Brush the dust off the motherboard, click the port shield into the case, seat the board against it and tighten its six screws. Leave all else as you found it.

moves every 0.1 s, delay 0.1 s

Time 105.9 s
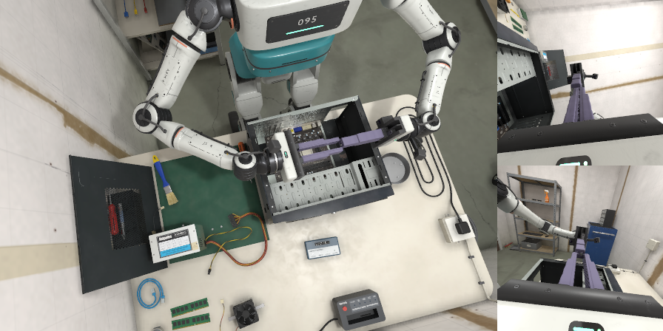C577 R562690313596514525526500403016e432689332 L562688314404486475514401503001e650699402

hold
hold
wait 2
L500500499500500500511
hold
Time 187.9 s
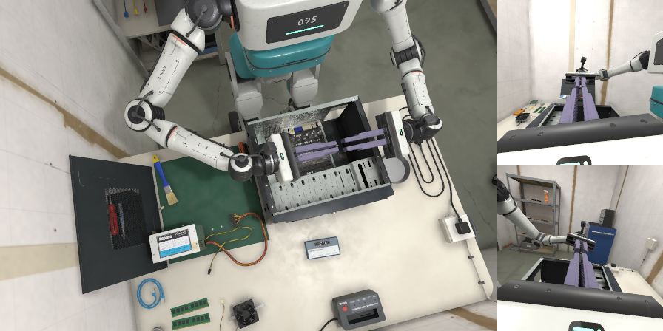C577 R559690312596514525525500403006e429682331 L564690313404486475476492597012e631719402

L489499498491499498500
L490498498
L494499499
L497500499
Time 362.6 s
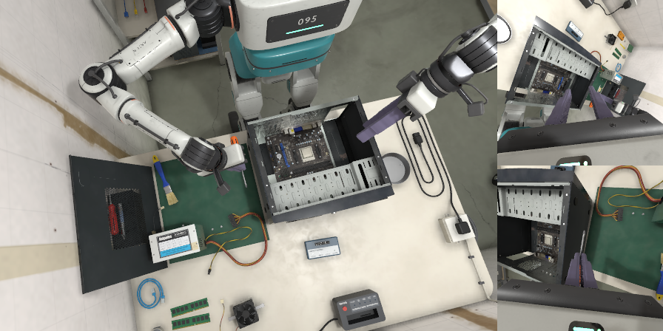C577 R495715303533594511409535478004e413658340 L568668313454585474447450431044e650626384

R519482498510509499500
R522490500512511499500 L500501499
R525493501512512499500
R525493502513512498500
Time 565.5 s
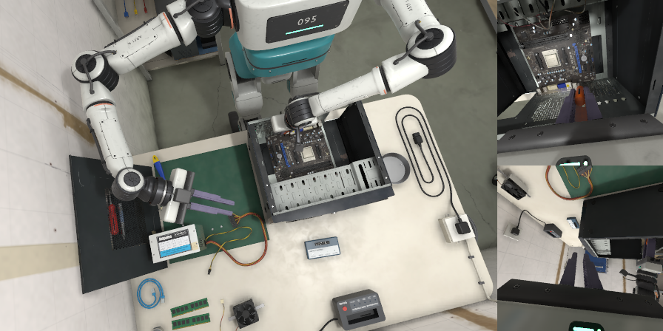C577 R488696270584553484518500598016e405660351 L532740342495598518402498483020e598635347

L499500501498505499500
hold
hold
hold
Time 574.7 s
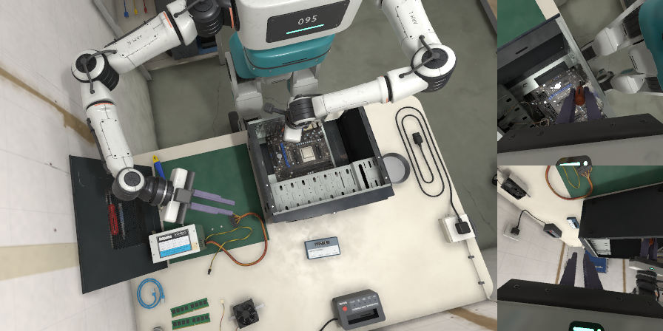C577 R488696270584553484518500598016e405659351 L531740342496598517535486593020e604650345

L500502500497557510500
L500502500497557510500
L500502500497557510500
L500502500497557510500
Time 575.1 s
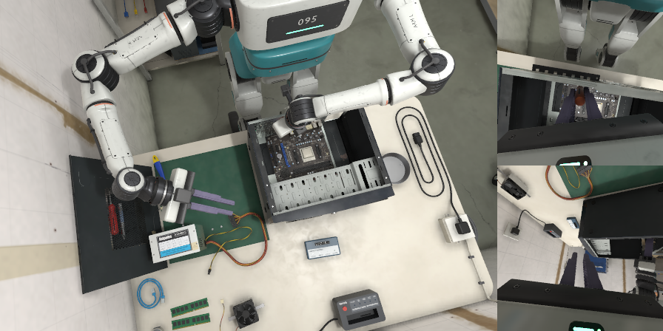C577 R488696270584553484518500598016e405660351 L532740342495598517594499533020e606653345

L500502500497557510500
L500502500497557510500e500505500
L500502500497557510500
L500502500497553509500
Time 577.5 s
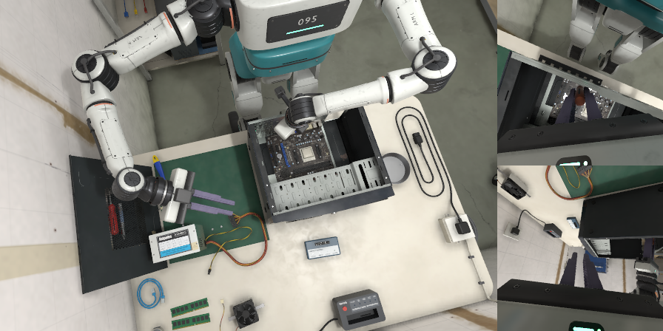C577 R488696270584553484518500598016e405660351 L531739342496598517555488583020e604648345

L501500500502445490500
L500500500502445490500e494486501
L500500500503444491500
L499499500502444491500
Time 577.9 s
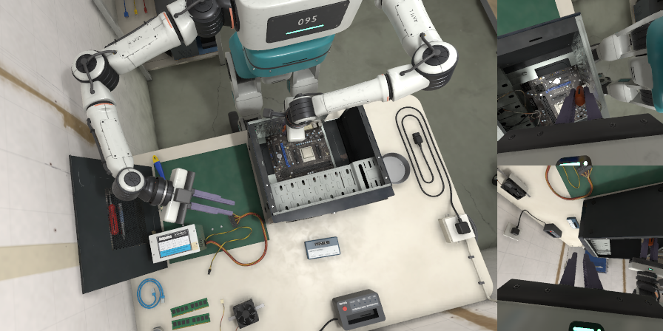C577 R488696270584553485518500598016e405660351 L532739342496599516472483595020e602643346

L500500500502445491500
L500500500502445491500e492484502
L500500500503445491500
L500499500503445490500
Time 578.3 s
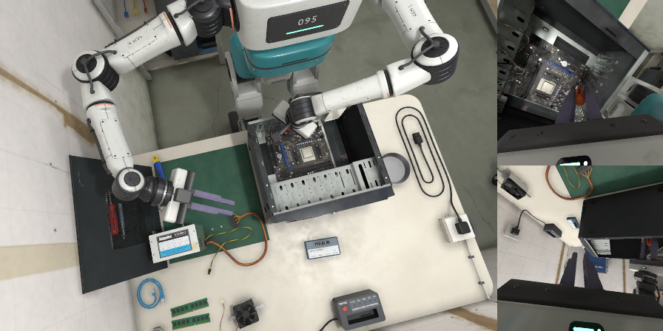C577 R488696270584553484518500598016e405659351 L531739342495599516409489541020e599637346

L500500500502445490500
L500500500502445490500
L500500500502444491500
L500501500502448491500e486482506
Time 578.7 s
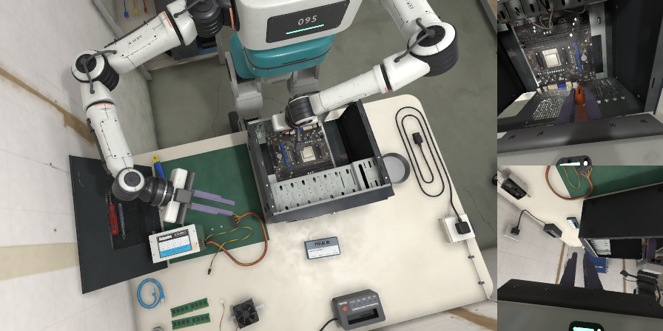C577 R488696270584553484518500598016e405659351 L531739342496599517409503459020e594630348

L500501500502468495500
L500500499501489498500
hold
hold
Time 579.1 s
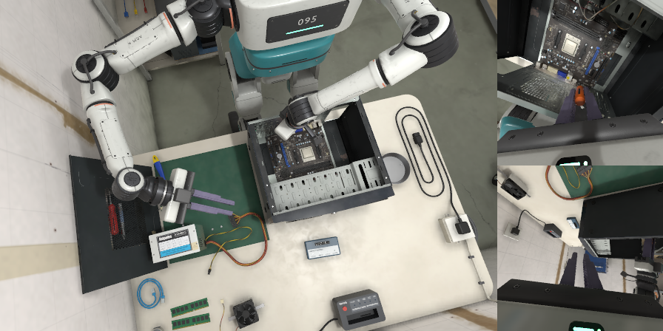C577 R488696270584553485518500598016e405660351 L532739342496598517432510427020e592627349

L500501500
L500503500
L502503502
L503502503
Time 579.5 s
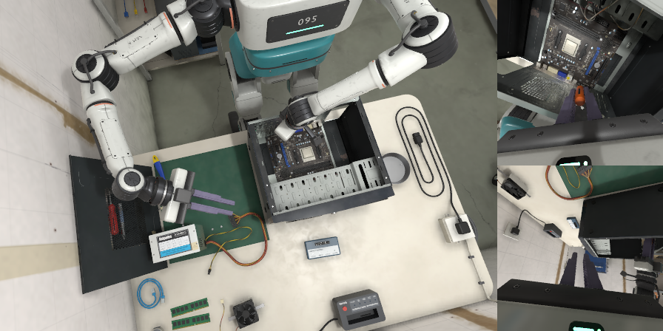C577 R488696270584553484518500598016e405660351 L532739342496598517432510427020e592627349

L499502501500501500500
L495502498
L499502498
L506502501
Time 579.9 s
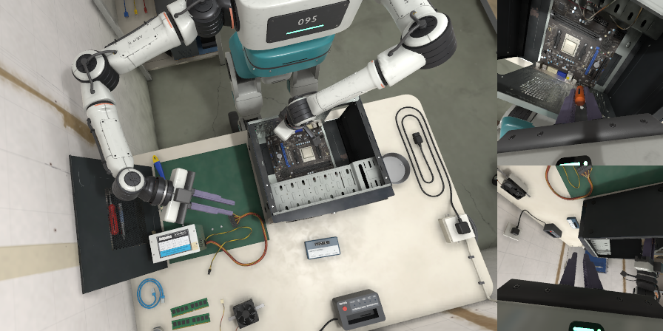C577 R488696270584553484518500598016e405660351 L531739342496598518432510428020e591628349

L502502502499501501500
L495502502
L496501500
L500500499
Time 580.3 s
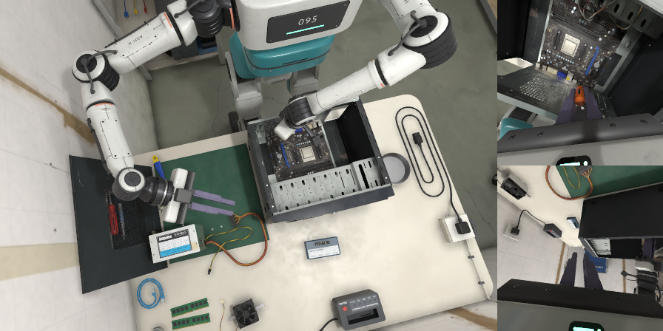C577 R488696270584553484518500598016e405660351 L531740342497599516431510428020e590628349

L502500499
hold
L500500500
hold
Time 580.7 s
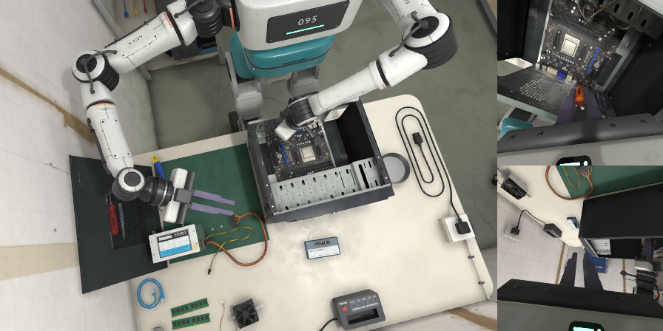C577 R488696270584553484518500598016e405660351 L532740342495598517431509428020e592628349

L500500500500504501500
L500501500499524504500
L500502501498546508500
L500502501497556510500
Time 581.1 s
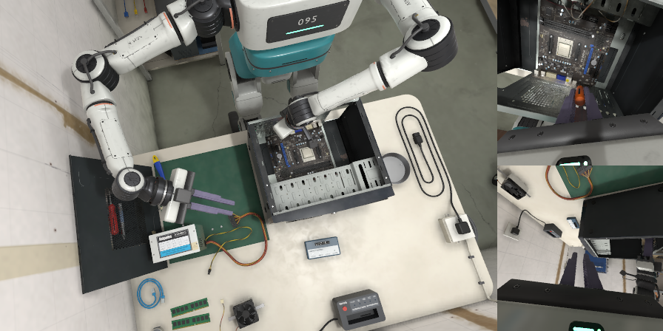C577 R488696270584553484518500598016e405660351 L531740342496599517410504457020e594631348

L500502501498558510500
L500502500498558510500
L500502500498558510500
L500502500498558510500
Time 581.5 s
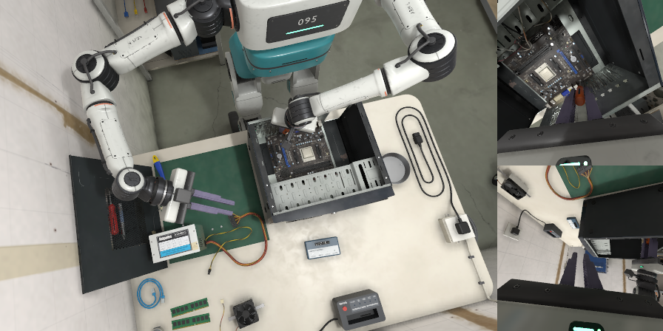C577 R488696270584553484518500598016e405660351 L531740342496599517410489542020e599639346

L500502500498557510500e507514498
L501502500498557510500
L500502501498558510500
L500502501498558510500
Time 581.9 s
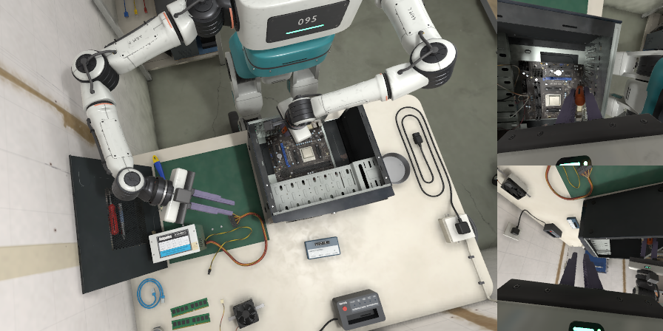C577 R488696270584553484518500598016e405660351 L531740342496598517476483596020e602645345

L501502500498558510500
L501502500498558510500e506510500
L500502500498558510500
L500502501497558510500
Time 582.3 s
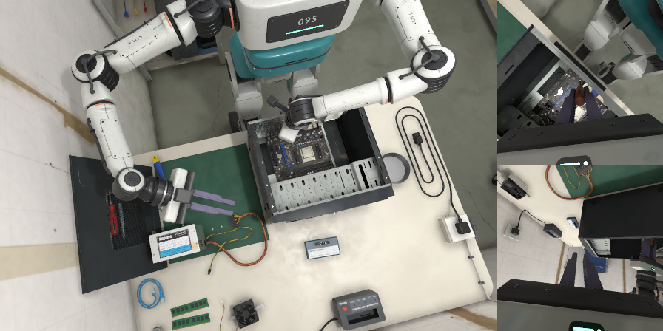C577 R488696270584553484518500598016e405660351 L531740342496598517560489579020e604650345

L500502501497558510500
L500502500498558510500
L500502500498558510500e502508500
L500502500497558510500
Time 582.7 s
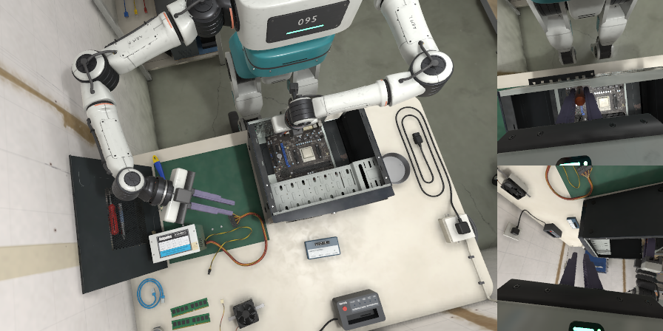C577 R488696270584553484518500598016e405660351 L531740342496598517600504504020e605654345

L500502500497558510500
L500502500497558510500
L500502500498554509500
L500502500498533506500
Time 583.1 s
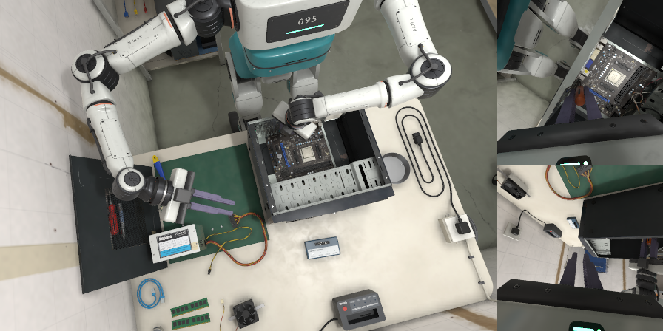C577 R488696270584553484518500598016e405659351 L531740342496598517567515427020e606657345

L500502500499512502500
hold
hold
L500501500500490499500
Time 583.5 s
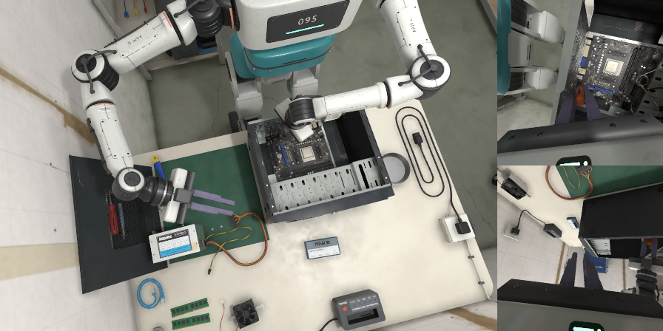C577 R488696270584553484518500598016e405659351 L531740342496598517559516421020e606657345

L500501500501482497500e500495499
L500499500501485497500
L500498500500492498500
L500496500500495499500
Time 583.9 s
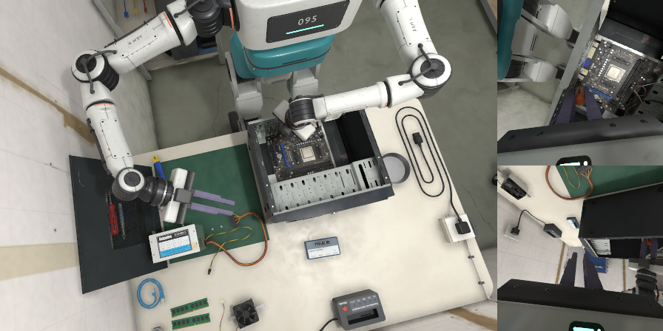C577 R488696270584553485518500598016e405659351 L531740342496598517574514435020e606656345

L500496500500496500500
L500497500500497500500
L500499500
hold
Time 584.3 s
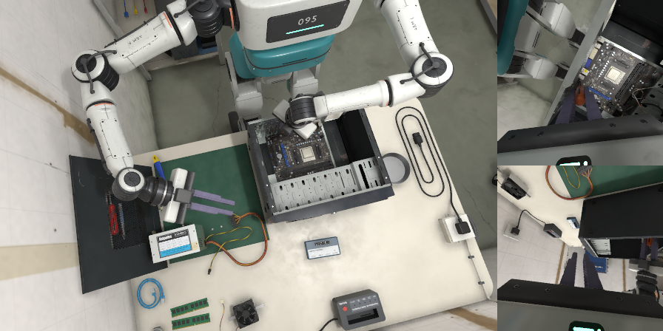C577 R488696270584553484518500598016e405659351 L531739342496598517577514437020e606655345

hold
L500501500501477496500
L500501500502454492500
L500500500502446491500
L500500500502445491500
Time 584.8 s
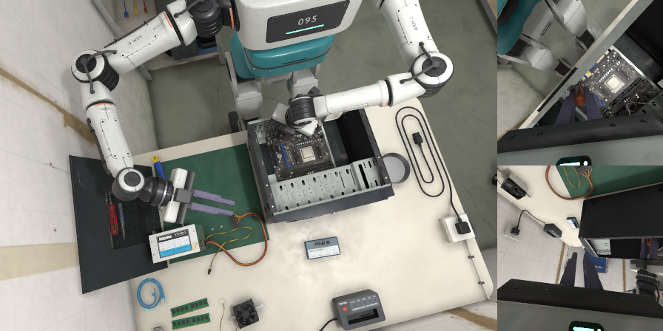C577 R488696270584553484518500598016e405659351 L532739342496599517597508477020e606654345

L500500500503445491500e497489500
L500499500503445491500
L499499500502445491500
L500500501502445490500
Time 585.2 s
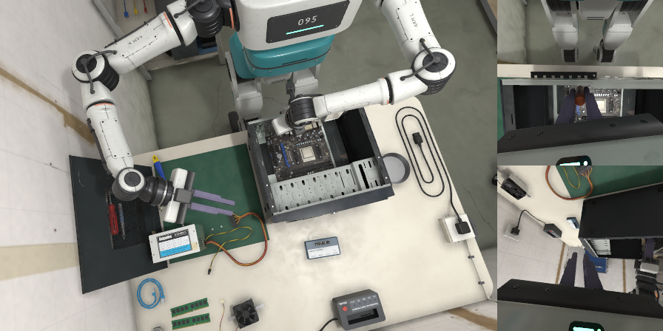C577 R488696270584553485518500598016e405660351 L531739342496598517582494557020e605649345

L500500500503445491500
L500500500503445491500
L500500500502445491500e496487501
L500499500502445491500
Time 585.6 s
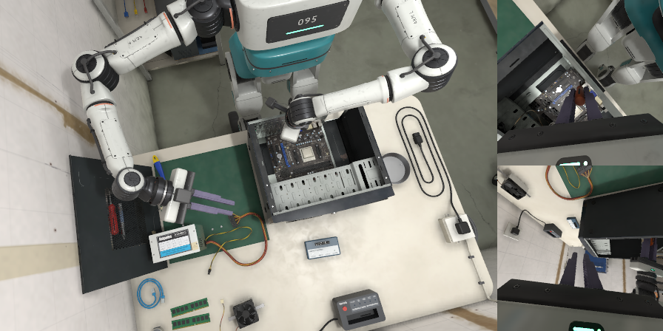C577 R488696270584553484518500598016e405660351 L531739342496598517511483598020e603645346

L500500500502445491500
L500500500503445490500
L500500500503446490500
L500500499502446491500e493482503
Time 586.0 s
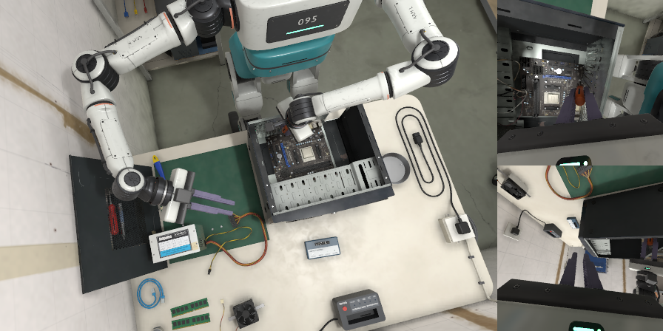C577 R488696270584553484518500598016e405660351 L531739342496598517433484572020e600640346

L500500500502445491500
L500499500502445490500
L500499500502445490500
L500500500502445491500
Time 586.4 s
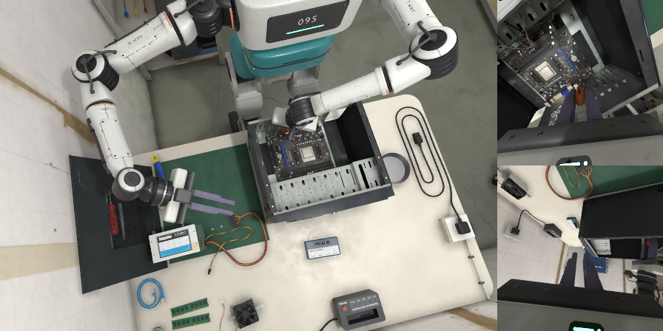C577 R488696270584553484518500598016e405660351 L531739342496599517400496498020e596632347

L500501501503445491500
L500501500503449491500
L500500499501468494500
L500500500
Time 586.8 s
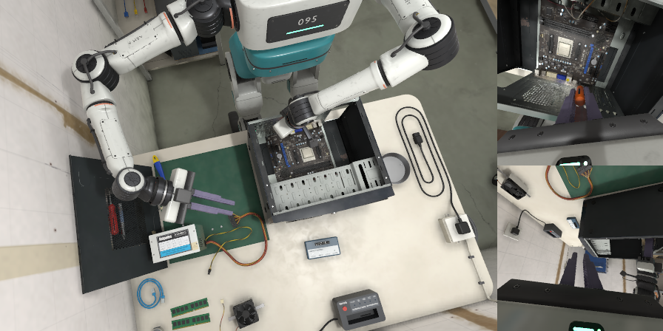C577 R488696270584553485518500598016e405660351 L531739342496598517430509429020e591627349

L501500501500499500500
L500500500
hold
L500501499
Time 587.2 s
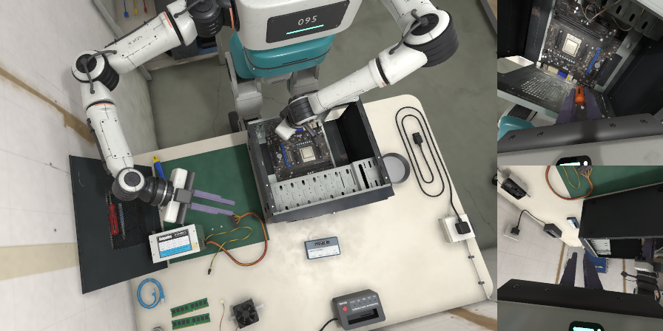C577 R488696270584553485518500598016e405660351 L532739342496599517433509426020e591627349

L500503499
L501502497
L501501496
L501500500
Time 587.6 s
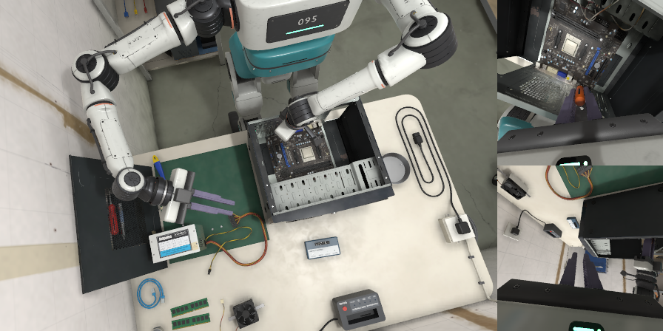C577 R488696270584553484518500598016e405660351 L532740342495598518433510427020e592628349

L500500505
L499500501499501500500
L498500496
L501500498
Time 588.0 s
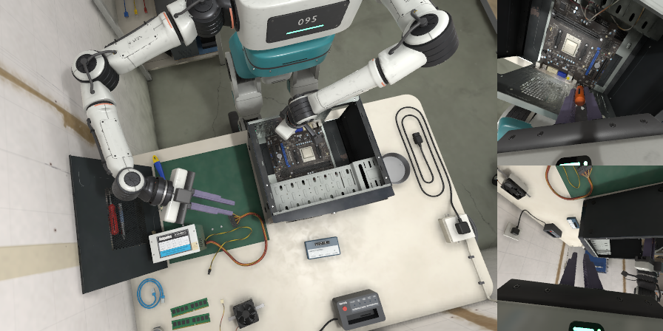C577 R488696270584553484518500598016e405660351 L531740342496599517432509427020e591628349

L504500504
L502500503
L499500500500501499500
hold
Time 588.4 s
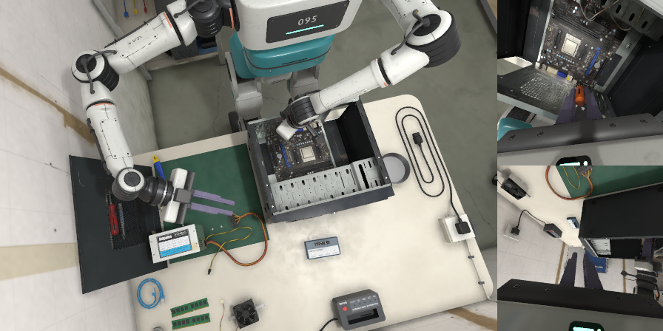C577 R488696270584553484518500598016e405660351 L532740342494599516432508427020e592627349

L499500499
hold
hold
L500501500499524504500
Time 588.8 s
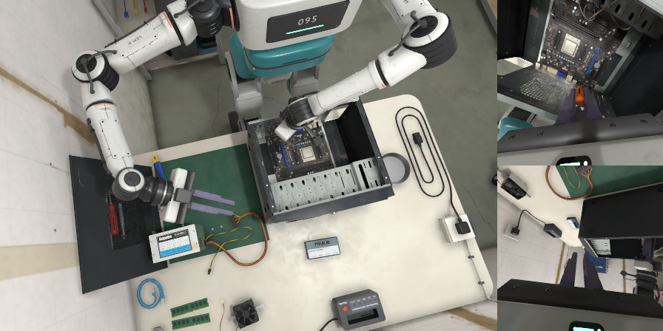C577 R488696270584553484518500598016e405660351 L532740342496598517428509431020e591628349

L500501501498548508500
L500501501498556510500
L500502500498556510500
L500502500498556510500
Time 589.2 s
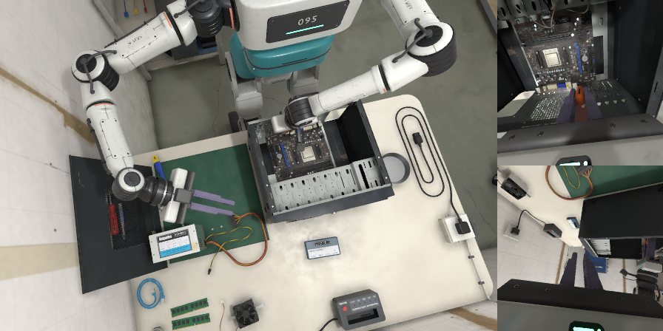C577 R488696270584553484518500598016e405660351 L531740342496599517400497497020e596635347

L500502500498557510500e510515497
L500501501498557510500
L500501501498556510500
L501501500498556510500
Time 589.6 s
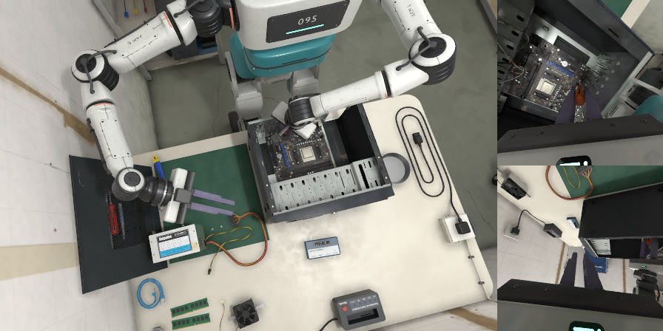C577 R488696270584553484518500598016e405659351 L531740342496599517434485574020e600641346

L501501500498553509500
L500501500499533506500
L500501500500511502500
hold
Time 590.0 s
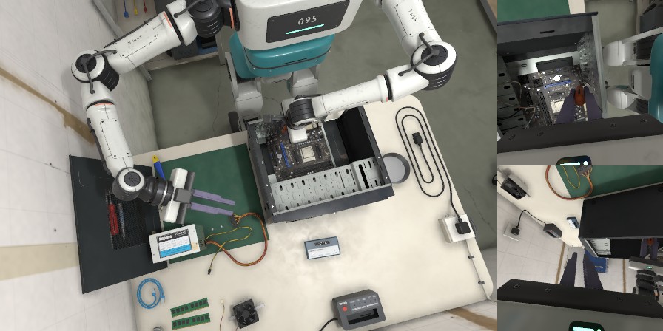C577 R488696270584553484518500598016e405659351 L531740342496598517480482596020e602645345

hold
L500501501499522504500
L500501501498544507500e503505500
L500501501498552509500
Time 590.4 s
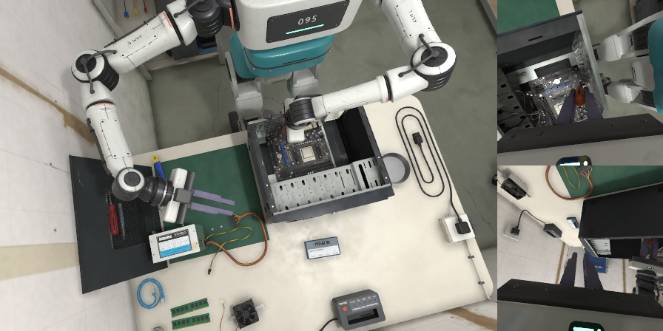C577 R488696270584553484518500598016e405660351 L531740342496599517522485596020e603646345

L500501500498549508500
L500501500499531505500
hold
hold
